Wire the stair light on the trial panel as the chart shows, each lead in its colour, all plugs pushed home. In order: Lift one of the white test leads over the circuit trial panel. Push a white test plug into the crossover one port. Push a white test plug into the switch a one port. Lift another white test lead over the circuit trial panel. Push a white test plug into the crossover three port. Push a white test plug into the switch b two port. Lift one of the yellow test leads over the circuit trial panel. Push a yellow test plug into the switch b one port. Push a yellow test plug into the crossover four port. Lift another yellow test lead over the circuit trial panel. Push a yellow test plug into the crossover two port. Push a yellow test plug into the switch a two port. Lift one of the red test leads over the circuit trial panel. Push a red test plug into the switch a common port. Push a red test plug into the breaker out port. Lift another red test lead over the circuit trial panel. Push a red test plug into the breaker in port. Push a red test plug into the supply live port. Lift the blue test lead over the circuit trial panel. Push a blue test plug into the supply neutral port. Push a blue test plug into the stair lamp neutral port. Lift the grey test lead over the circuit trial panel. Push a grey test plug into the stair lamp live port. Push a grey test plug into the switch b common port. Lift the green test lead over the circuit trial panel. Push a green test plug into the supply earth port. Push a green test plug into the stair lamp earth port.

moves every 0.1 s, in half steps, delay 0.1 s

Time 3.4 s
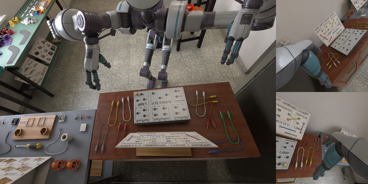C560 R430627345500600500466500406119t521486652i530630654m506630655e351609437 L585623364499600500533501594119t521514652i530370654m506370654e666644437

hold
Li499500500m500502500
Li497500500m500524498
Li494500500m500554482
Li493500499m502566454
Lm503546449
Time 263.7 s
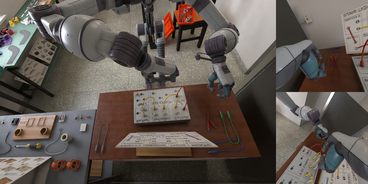C560 R506622325501600499600499502008t524538633i526578635m509554593e387569383 L577666326489594469453523585008t524462633i526422635m509445593e633675448

L489544468518466510500e441520441
L489548466518466510500e443518447
L491558468516468508500e445518457
L491578474514474506500e451524477
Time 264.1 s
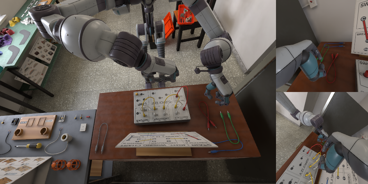C560 R506622325501600499600499502008t524538633i526578635m509554593e387569383 L576675320487597479432507573008t524462633i526422635m509445593e621680437

L492586482510482504500e462526495
L494574490504490502500e478522508
L496548496
L498522500
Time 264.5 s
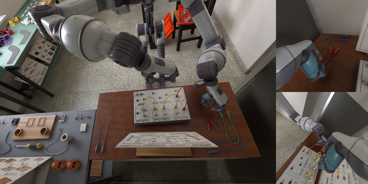C560 R506622325501600499600499502008t524538633i526578635m509554593e387569383 L575691316486598484422499563008t524462633i526422635m509445593e613684435

hold
hold
hold
L502502500
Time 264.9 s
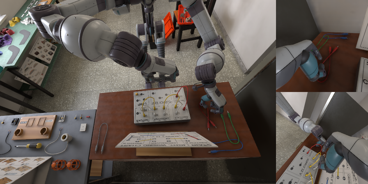C560 R506622325501600499600499502008t524538633i526578635m509554593e387569383 L575694316486598484422499562008t524462633i526422635m509445593e613685436

L504504498500504500500
L506508498
L508510498498506498500
L506510498
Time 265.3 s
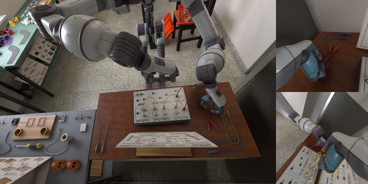C560 R506622325501600499600499502008t524538633i526578635m509554593e387569383 L576695315486598484423500564008t524462633i526422635m509445593e613685437

L504510498
L500510498
L500512498
L500512500
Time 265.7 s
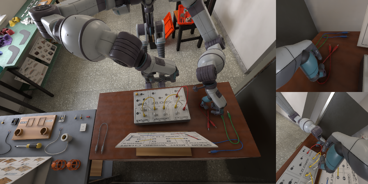C560 R506622325501600499600499502008t524538633i526578635m509554593e387569383 L576697315486598483424501565008t524462633i526422635m509445593e614685438

L500512500
L500512500
L500500500t501500501
hold
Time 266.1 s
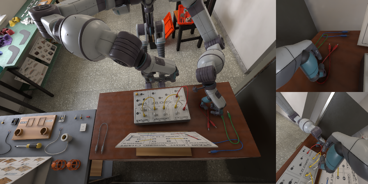C560 R506622326501600499600499502008t524538633i526578635m509554593e387569383 L577699315487598483424501565007t524462632i526422635m509445593e614686439

hold
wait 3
Lt500499500i500502500
Lt500496500i501504500
Li501504500
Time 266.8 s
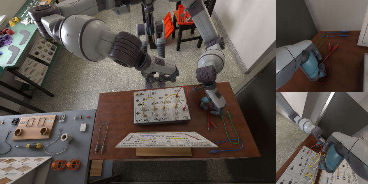C560 R506622325501600499600499502008t524538633i526578635m509554593e387569383 L577698315486598483424501565007t524461633i526422635m509445593e614686439

Lt500496500i501504500
Li500504500
L500500500t500498500i500504500
Lt499497500i500504500
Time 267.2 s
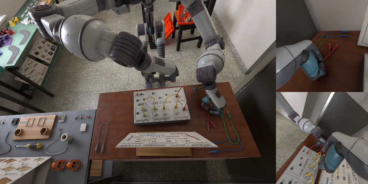C560 R506622325501600499600499502008t524538633i526578635m509554593e387569383 L577699315486598483424501565000t525457633i527427635m509445593e614686439

Li500504500
Lt500496500i501504500
Lt500496500i500504500
L500502500500502500500t500496500i500505500
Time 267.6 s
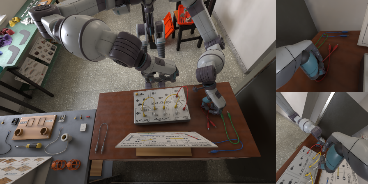C560 R506622325501600499600499502008t524538633i526578635m509554593e387569383 L576698315487598483424501565000t524454633i527432635m509445593e614686439

Lt500496500
Lt501496500i501505499
Lt501496498i501505497
Lt502490494i502510493m500500496
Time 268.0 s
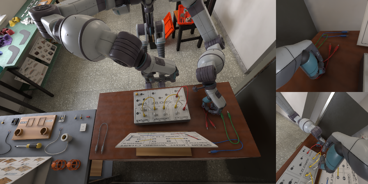C560 R506622325501600499600499502008t524538633i526578635m509554593e387569383 L576698315486598483425501566000t524452634i527434637m509445593e614686439

Lt503484491i504516489
Lt503484491m500500496
Lm500500496
Lm500500496
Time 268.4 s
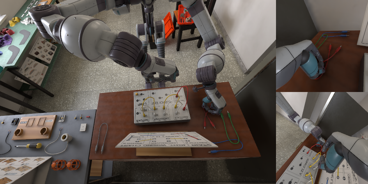C560 R506622325501600499600499502008t524538633i526578635m509554593e387569383 L577699315486598483425501566000t524451633i528435635m509445589e614686439

Lm500500496
Lm500500496
R500502502t500498500i500502500 L500500500m500500496
R500504508496498500500t500494500i499506500 L500492500m500500496
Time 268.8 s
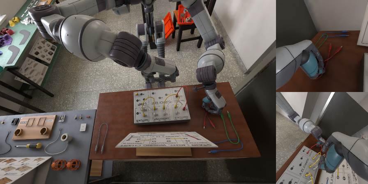C560 R506622325501600499600499502008t524538633i526578635m509554593e387569383 L577699315486598483425501566000t524451633i528435635m509445583e614686439

R500508514492496498500t500490502i499509500 L500480498
R498512520486494498500t500490502i498510500 L500466496t502486492i503514491m500499498
R497518526484494496500t500492501 L498458492t502490495i502510494m500499498
R497518528484494496500t500496499i499504500 L498448488t501493497i501507496
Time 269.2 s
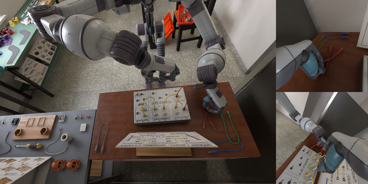C560 R506624328502600494600499505022t524529634i525587636m509554593e384570384 L577695315486598483425501566000t524451633i528435635m509445579e614685438

R497518526484492496500 L498438484t502492496i502508495
R499518526484492498500e476498515 L498426480t502492496e497472454
R499518526484492498500 L499418476e497466446
R497516528484494496500 L499406472e493460438
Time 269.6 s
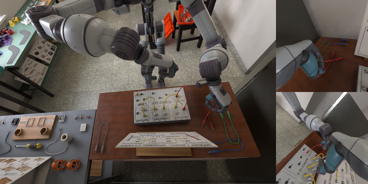C560 R506628333505598482599497510027t524525633i524591636m509554593e379571388 L576682312486598483425501566000t524452634i529435636m509444578e613681431

R497518528484494496500 L495400466e488456432
R495518526484492496500 L493398458e484450430
R497518526484492498500 L493404452500502502500e480448430
R497518526484492498500 L495414448500504504500e479450438
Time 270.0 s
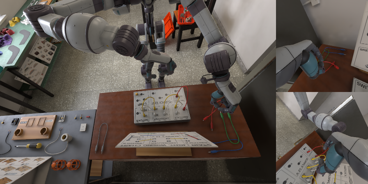C560 R506631338508595471599496515027t524525633i524591636m509554593e374572391 L575662305486598483425501566000t524452634i529435636m509444578e611672417

R499518526482492496500 L495424448498508504500e481454446
R499518526484492496500 L493432450496512506500e485458454
R497518526484494496500 L487440458496514506500t501491495
R497516526484494496500 L487444466496518508500t502489494i501510494m500500501
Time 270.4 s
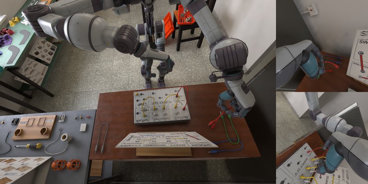C560 R506635343512591460598496521027t524525633i524591636m509554593e369573394 L574646294482597484429499570000t524452634i529435636m509444578e607662405

R497518526484492498500 L485446476498522508500t502488494i501512493
R497518526484492498500 L484452490500526508500t502489494i501510494
R499518526482492496500 L480454504502528506500t501491495i500509495m500500499
R499518526484492496500e484506514 L478458520504530506500t501489494i500510494
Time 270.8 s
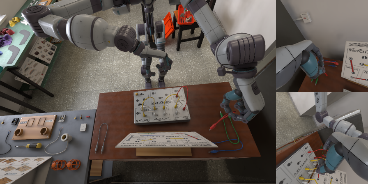C560 R505638347516585451596497527027t524525633i524591636m509554593e365575397 L570635289475596486440496580000t525452634i530435636m509444579e605656399

R497518526484494498500 L473456535504532504500t502491495i501509495
R497518526484494498500 L469454549508534502500t502489495i502510494e518476494
R497520526484492496500 L465452563510534500500t502488493i501512492m500500501e542454497
R497520524484492496500 L460448571514532496500t501486492i500513491e564430501
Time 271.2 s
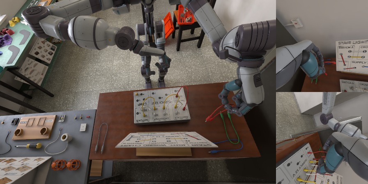C560 R505641352521579442595498531027t524525633i524591636m509554593e362577400 L564626296471596496460492591000t525452634i530436636m509444578e607652398

R499516526482492496500 L456448579516530494500t501484491i499514491e570412504
R499520528484492498500 L452458583518530494500t502483490i501516489e562408501
R497518526484494498500 L448464583520530494500i502516489e552408499
R497520526484494496500 L442470581522528492500e540406495
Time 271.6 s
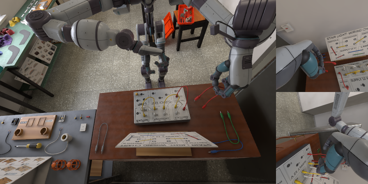C560 R505645357526570434593500537027t524525633i524591636m509554593e358583402 L555616313476597511480484597000t524452634i529436636m509444579e620636398

R497520524482492496500 L436478579522526490500e526406491
R498520522482492496500 L430486578522526490500e518408490
R500522522484492496500 L430496576522524490500e508412488
R504528512486494498500 L436504569522522490500e500420486
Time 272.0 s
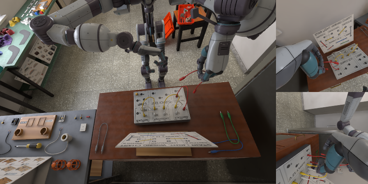C560 R505649362532561428591502542027t524525633i524591636m509554593e355592405 L543611330488595528497471596000t524452634i528436636m509444579e626617396

R508530500488496498500 L443508559520518490500e490428484
R510526490492498498500 L449510549518514492500e488434486
R508516486 L453510543514512492500e490438490
R504508490 L463512537512510494500e490446492
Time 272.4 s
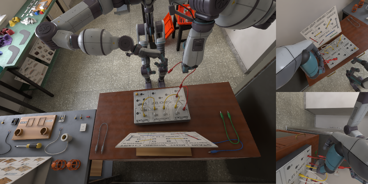C560 R506654363535555424590504544027t524525633i524591636m509554593e355601406 L531612343500591542507459591000t524452634i528436636m509444579e625601393

L469510529510508496500e494456496
L480510522508506498500e496468498
L486508514e498478500
L494508506502502500500e500490500
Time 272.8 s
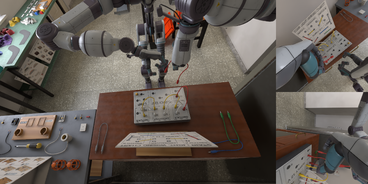C560 R507655361535554424590504544027t524525633i524591636m509554593e355601405 L524614350506588548512452587000t524452634i528436636m509444579e623592392

R500500500 Lt502487493i502512492m500500499
Lt501491495i501509495
Li501508495
hold
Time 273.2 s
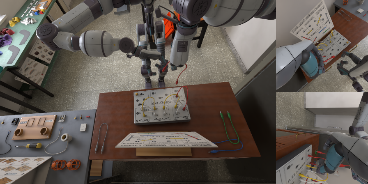C560 R507655362535554424590504544027t524525633i524591636m509554593e355602405 L524615351507587549512451586000t523452634i528435636m509444578e623590392

Lt502491495
hold
hold
Lm500500501
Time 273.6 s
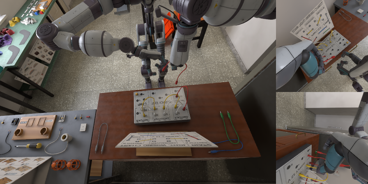C560 R507655362535554424590504544027t524525633i524591636m509554593e355602405 L524615351507587549512451586000t523452634i528435636m509444578e623591392

Rt500501500i500499500
R510504496t500504500i500496500
R524510489502498500500t501505500i501494500
R542516479t500505500i501494500
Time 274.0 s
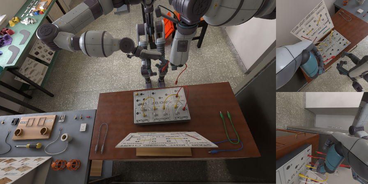C560 R508655361535554424590504544024t524527633i525589636m509554593e356602404 L524615351507587548512451586000t523452634i528435636m509444579e623591392

R555520473504500500500i501494500
R563524471504500498500t500502500i501495500e559520447
R563524469t500502500i500495500e559522451
R561522467502500498500t500502500i500495500
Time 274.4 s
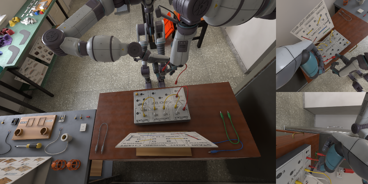C560 R520660355536556426589502545016t524531634i526582636m509554593e365605395 L524615351507587549512451586000t523452634i528435636m509444579e623590392

R557522463t500503500i500495500
R545514463502500498500t500504500i501495500
R529508467t500504500i501495500
R512502478t500504500i501495500
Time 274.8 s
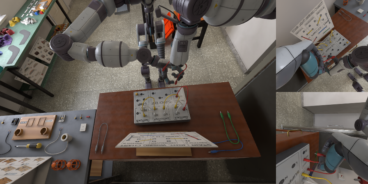C560 R530664348536557427589501545009t524535634i527575636m509554593e377609386 L524615351507587549512451586000t523452634i528435636m509444579e623590392

R504498490t500504500i501495500
Rt500504500i500495500
Rt500504500i500495500
Rt500501499i500499499
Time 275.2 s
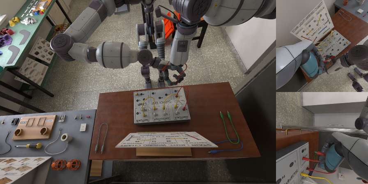C560 R531663346536557426589501545002t524539634i527569636m509554593e379608385 L524615351507587549512451586000t523452634i528435636m509444579e623590392

Rt501508496i502492496m500500498
Rt502515493i503487492m500499496
Rt502518492i503484491
Rm500500496
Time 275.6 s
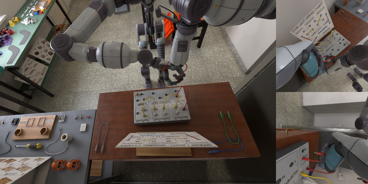C560 R531664346536557426589501545000t524542633i529567635m509554590e379608385 L524615351507587549512451586000t523452634i528435636m509444579e623590392

Ri502484491m500500496
Rm500500496
Rm500500496
hold
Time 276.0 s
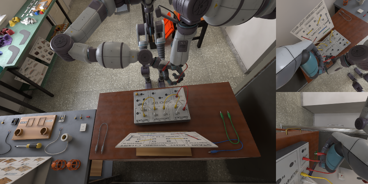C560 R531664346536557426589501545000t522542633i527567635m509554585e379608385 L524615351507587549512451586000t523452634i528435636m509444579e623590392

Rm500500496
hold
R500512498500500492500m500501497 L500522496e504490504
R500528496500500478500 L502558492e510498508
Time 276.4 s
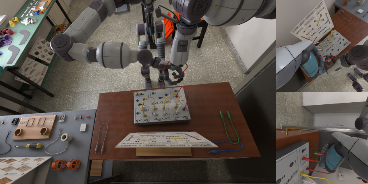C560 R531663346537557426589501545000t522542633i527567635m509554581e379608385 L524616351507587548512451586000t523452634i528435636m509444579e623590392

R498554494501500472500 L502586488i502509495e516520510
R496570494501500476500m500501498 L502592486i502508495
R498560496498500484500 L504568490t502490495i502510494
R500530500 L504532496t502488494i502511493
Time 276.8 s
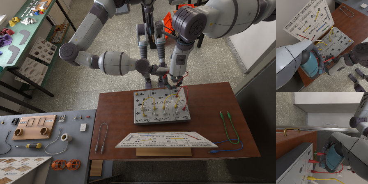C560 R531674345545551427588486545000t522542633i527567635m509555579e375627392 L524632348507587549512451586000t524452634i529435636m509444579e625593394

R500506502 L502506500t502486493i502513492
Lt502490495i502509495m500500499
Lt502491495i502508495
hold
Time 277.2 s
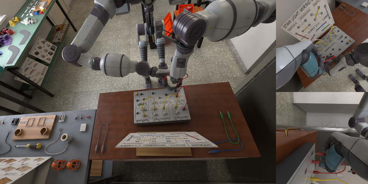C560 R531676345546550427588484545000t522542633i527567635m509556578e375633395 L524634348507587549512451586000t523452634i528435636m509444578e626596394

R500502498
R500500498
R500500498 L500500500m500500501
hold
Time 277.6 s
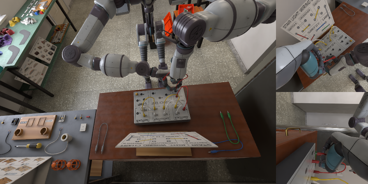C560 R531676345546550427588484545000t522542633i527567635m509556578e374633395 L524634348507587549512451586000t524452634i529435636m509444578e626596394

hold
hold
R502502500
R502506502
R502508502
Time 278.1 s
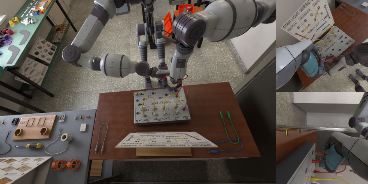C560 R532677345546550427588484545000t522542633i527567635m509556578e375633395 L524634348507587549512451586000t524452634i529435636m509444579e626596394

R500508500
R500508500
R500510500
hold
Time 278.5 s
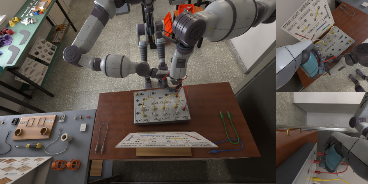C560 R532679345546550427588484545000t522542633i527567635m509556578e375634395 L524634348507587549512451586000t524452634i529435636m509444579e626596394

hold
hold
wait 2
R500500502
hold
